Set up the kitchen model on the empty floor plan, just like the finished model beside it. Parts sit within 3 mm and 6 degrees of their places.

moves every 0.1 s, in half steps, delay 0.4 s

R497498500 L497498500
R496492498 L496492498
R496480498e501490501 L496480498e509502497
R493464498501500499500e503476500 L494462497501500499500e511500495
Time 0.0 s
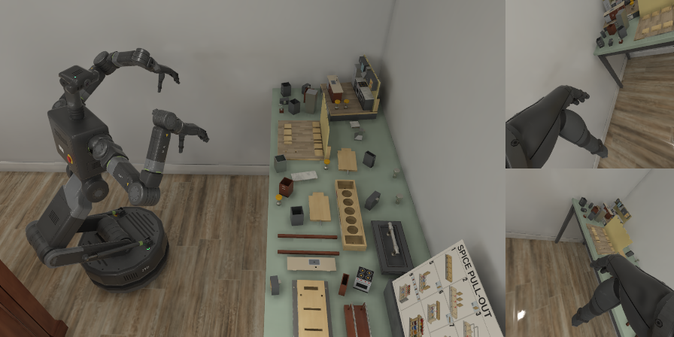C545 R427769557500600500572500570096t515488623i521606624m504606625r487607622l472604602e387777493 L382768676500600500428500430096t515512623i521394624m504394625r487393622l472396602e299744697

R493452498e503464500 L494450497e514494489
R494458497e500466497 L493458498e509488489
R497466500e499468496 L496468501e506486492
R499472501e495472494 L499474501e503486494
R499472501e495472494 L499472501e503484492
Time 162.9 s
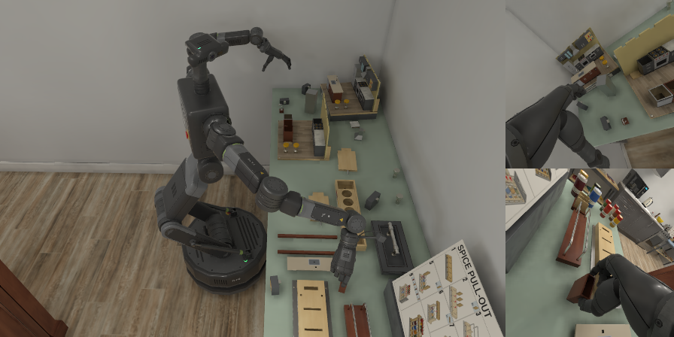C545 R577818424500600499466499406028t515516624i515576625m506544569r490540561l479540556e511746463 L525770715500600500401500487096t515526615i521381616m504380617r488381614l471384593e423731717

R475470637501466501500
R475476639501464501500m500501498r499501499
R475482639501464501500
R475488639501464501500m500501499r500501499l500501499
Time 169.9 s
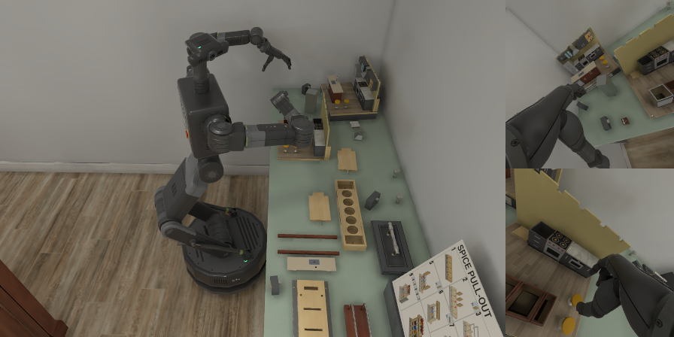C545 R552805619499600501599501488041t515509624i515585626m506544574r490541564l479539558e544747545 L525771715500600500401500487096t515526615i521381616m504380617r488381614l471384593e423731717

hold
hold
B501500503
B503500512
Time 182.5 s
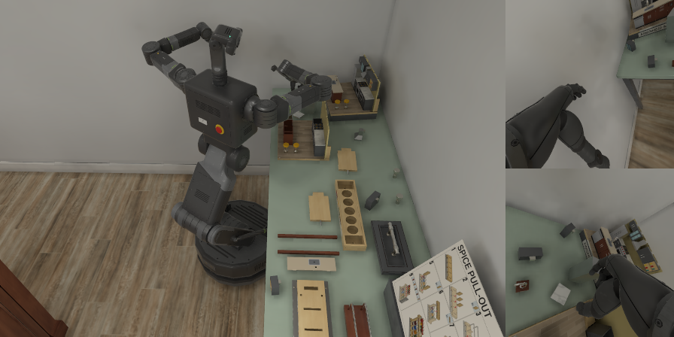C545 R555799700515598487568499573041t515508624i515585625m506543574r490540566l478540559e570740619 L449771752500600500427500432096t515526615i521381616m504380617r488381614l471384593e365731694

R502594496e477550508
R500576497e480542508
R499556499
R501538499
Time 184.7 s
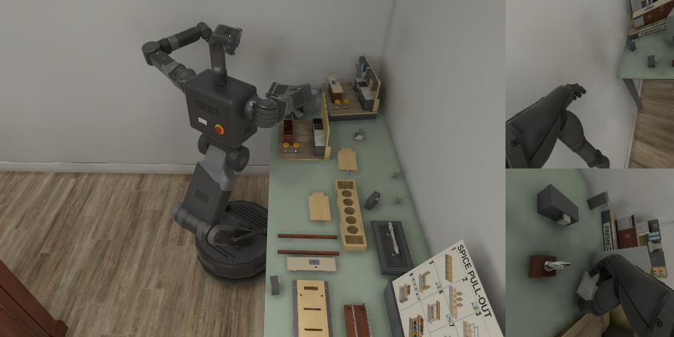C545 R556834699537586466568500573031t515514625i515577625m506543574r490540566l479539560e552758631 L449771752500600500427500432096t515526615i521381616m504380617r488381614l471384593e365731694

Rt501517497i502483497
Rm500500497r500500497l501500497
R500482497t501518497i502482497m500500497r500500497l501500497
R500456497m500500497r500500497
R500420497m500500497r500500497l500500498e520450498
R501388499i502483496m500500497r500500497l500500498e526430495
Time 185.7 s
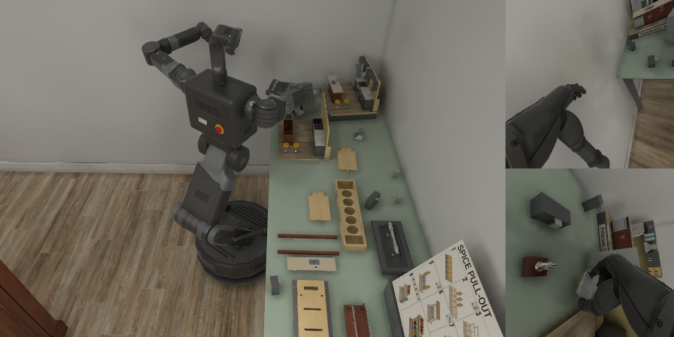C545 R556829699537587466568500573028t515516624i515574625m506544569r490540561l479539555e554754631 L449771752500600500427500432096t515526615i521381616m504380617r488381614l471384593e365731694

R549486374500440500500m500501498r500501499l500501499
R552502363499434501500e598474327
R549510371499438501500e573482327
R547518390500448500500r499502499l500501499e551494336
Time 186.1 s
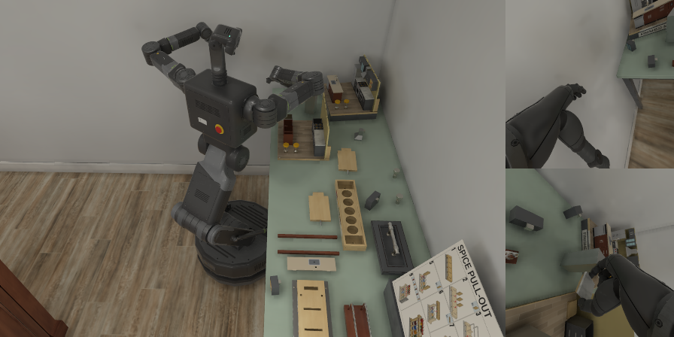C545 R558806695539587469562500578028t515516624i515574625m506544565r490540558l479540552e566738623 L449771752500600500427500432096t515526615i521381616m504380617r488381614l471384593e365731694

R539526422500464500500
R531530460500480500500
R522526485
R513516499499500501500
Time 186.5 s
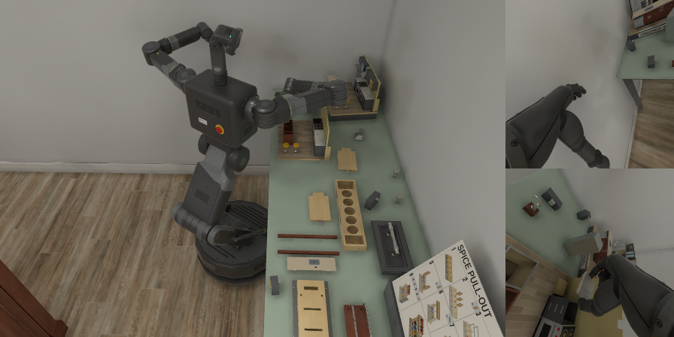C545 R568802672548587487526499597028t515516624i515574625m506545563r490541557l478541551e586733590 L449770752500600500427500432096t515526615i521381616m504380617r488381614l471384593e365731694

R506508500
R501502499
hold
hold
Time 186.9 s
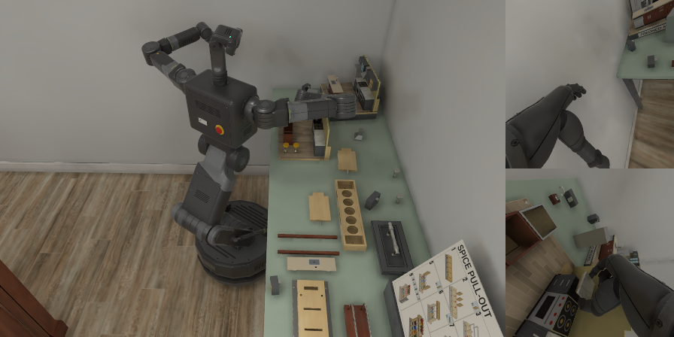C545 R575808659550586499504499600028t515516624i515574625m506545563r490543556l478542551e589735573 L449770752500600500427500432096t515526615i521381616m504380617r488381614l471384593e365731694

R503502500496500498500
R504506502490500498500
R506508503487500498500
R507506502489500500500
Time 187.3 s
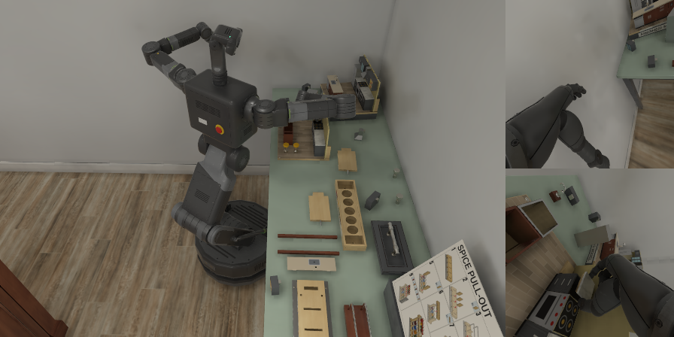C545 R576809659550587498504500600028t515516624i515574625m506545563r490543556l478542551e589735573 L449771752500600500427500432096t515526615i521381616m504380617r488381614l471384593e365731694

R506508500489500500500
R506510500489500500500
R503516500
R501518499t501514498i501488498
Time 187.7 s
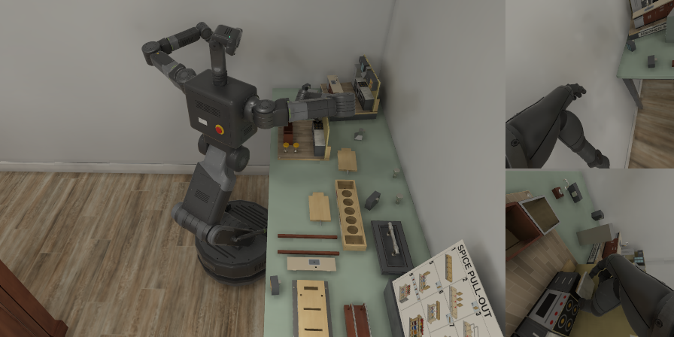C545 R577810659550586494504504600028t515516624i515574625m506545563r490543556l478542551e589735576 L449770752500600500427500432096t515526615i521381616m504380617r488381614l471384593e365731694

Rt500505500i500496500
R502502496500500500500t501500500i500501500
Rt501499500i500501500
Rt501498500i500501500
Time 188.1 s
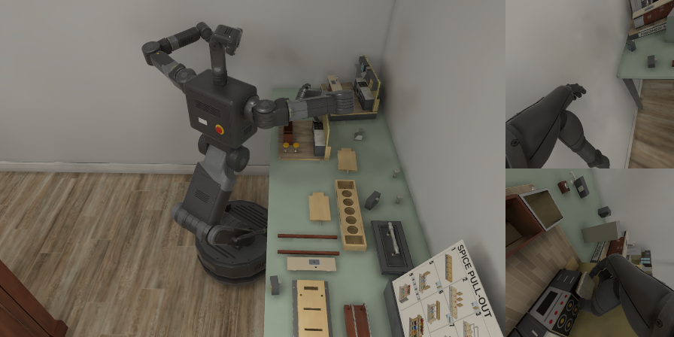C545 R578813660551585487504512599028t515516624i515574625m506545563r490543556l478542551e589734580 L449770752500600500427500432096t515526615i521381616m504380617r488381614l471384593e365731694

Rt501497500i500501500
Rt502494500i501506500m500500502r500499501l500499501
Rt502494500i500506500m500499506r500497503l501497503
Rt502495500r500498506l500499504
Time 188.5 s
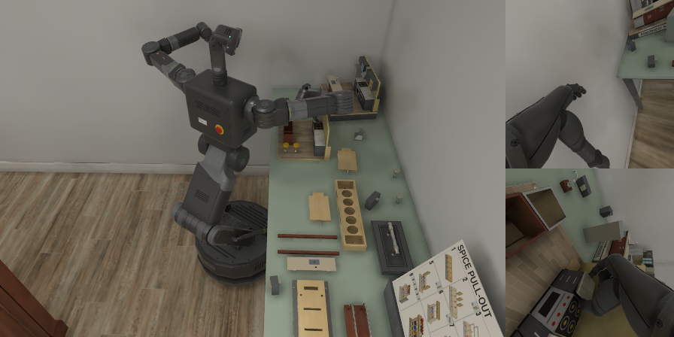C545 R577814659551585487504512599030t514516624i515576626m506545563r490543556l478542551e589735580 L449770752500600500427500432096t515526615i521381616m504380617r488381614l471384593e365731694

Rt502497500m500500506r500499504l500499503
Rm500500506r500500503l501499505
Rr500500502l501499504
Rr500500502l501500504
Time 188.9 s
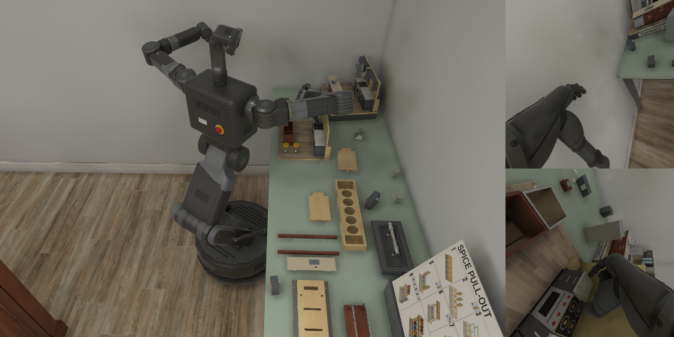C545 R578814659551585487504512599036t514511624i516580626m506544564r490542557l478541551e589735580 L449771752500600500427500432096t515526615i521381616m504380617r488381614l471384593e365731694

R501496499t502500501r500500502
R500478497r500500502e500480497
R500454497t502501501r500500502
R499422499t500503500r500500502
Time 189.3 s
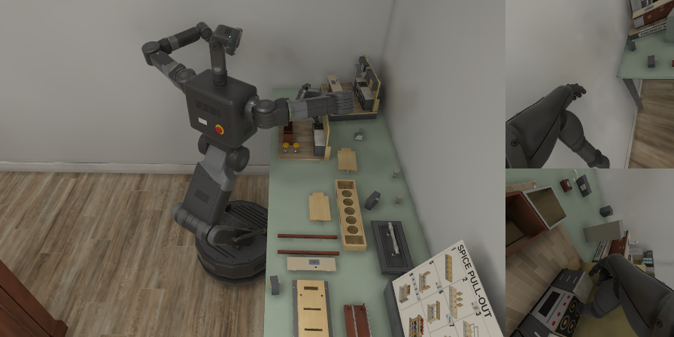C545 R578814659551585487504512599040t515508624i515583626m506544573r490540562l479539557e589735580 L449770752500600500427500432096t515526615i521381616m504380617r488381614l471384593e365731694

R501398499t499500500i500498500
R504384493500502503500t499502499
R510380485503508509500t499502500i500498500e497444453
R525394460508520523500t499503500e496462426
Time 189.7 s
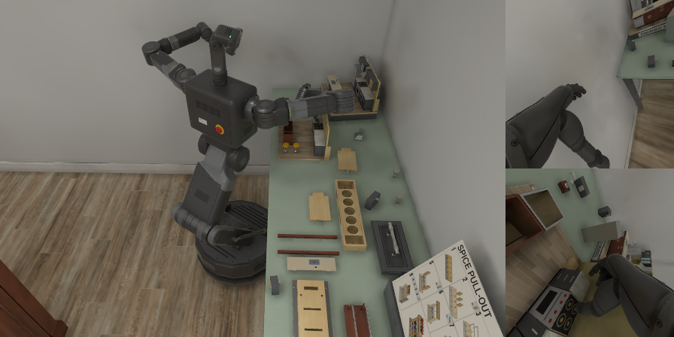C545 R578811659551585487504512599040t516508625i515583626m506544574r490540565l479539560e589732579 L449771752500600500427500432096t515526615i521381616m504380617r488381614l471384593e365731694

R543410438513534534500i500497500e499484391
R556434417519540543500t500507499i501491499m500500499r500500498l500500498e494512371
R559446411523542544500t500500499i500499500m500500501r500501500l500499500
R552462421522538540500t500500499i500503500m500500501r500500501l500500501
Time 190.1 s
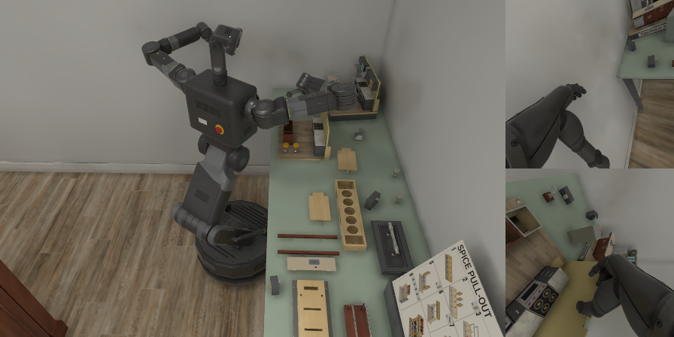C545 R578792659550586487505512599038t516510625i515581626m506544574r490540566l479539560e588722572 L449770752500600500427500432096t515526615i521381616m504380617r488381614l471384593e365731694

R543470435520532533500t500498500r500500501l500500501
R531478451516522523500
R522482465512516516500
R512490483505508509500
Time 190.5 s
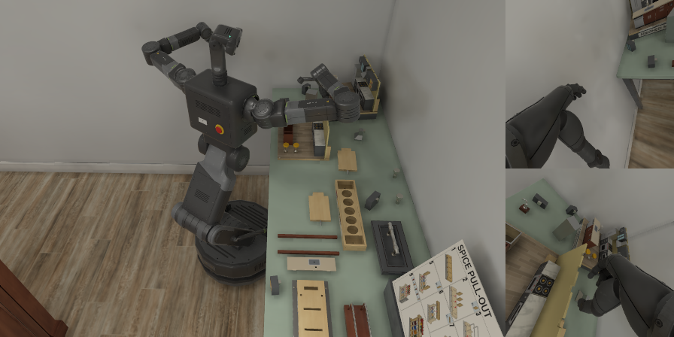C545 R587775644521597489528504596029t515515624i516575625m506544574r490540565l479539559e587723549 L449770752500600500427500432096t515526615i521381616m504380617r488381614l471384593e365731694

R506496495
hold
R500500500
hold
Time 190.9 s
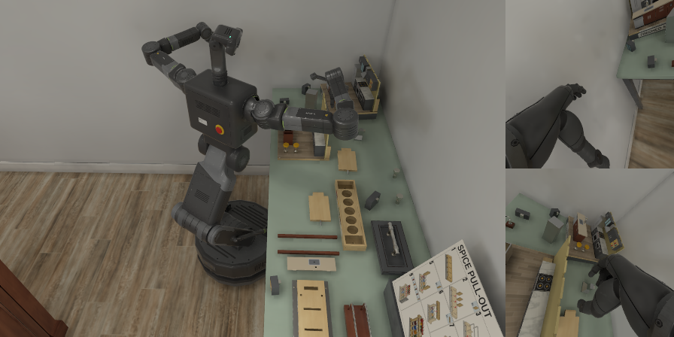C545 R593770634502600499544500590034t515513624i515580625m506544574r490540566l478539560e583729533 L449770752500600500427500432096t515526615i521381616m504380617r488381614l471384593e365731694

hold
hold
R500500500
hold
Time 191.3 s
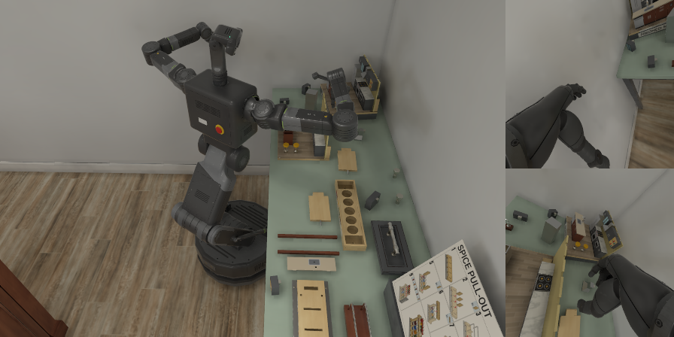C545 R593770633500600500545500589034t515513624i515580625m506544574r490540566l478539560e583729533 L449770752500600500427500432096t515526615i521381616m504380617r488381614l471384593e365731694

hold
R500500500 B500500497
B501502488
B503504474
B505506459
B507507447
B508509438
B508510430
